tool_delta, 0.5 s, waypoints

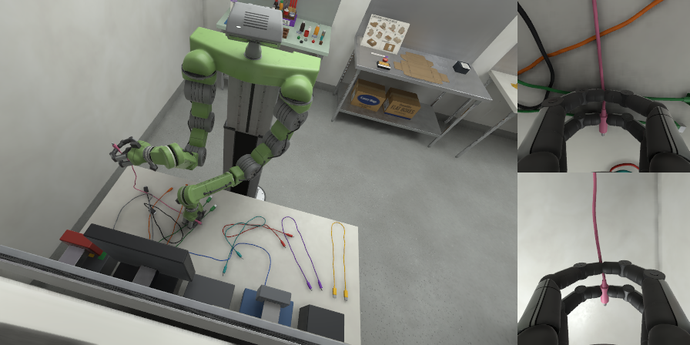R -441 764 591, -90 34 26, -28 0 -96, 0, tips 18 -6 131, 18 4 130, -18 11 129, -18 -10 129. L -163 1123 479, 1 100 -1, 51 0 86, 0, tips 18 5 130, 18 -5 130, -18 -10 129, -18 10 129. Base. Camera 1124, 11 81 58, 99 -14 0

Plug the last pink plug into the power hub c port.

R510508481485504495500t501522479i500468468m500468473r500531472 L491502469500499509500t501479481i500532469m500531473r500468474 B500500500
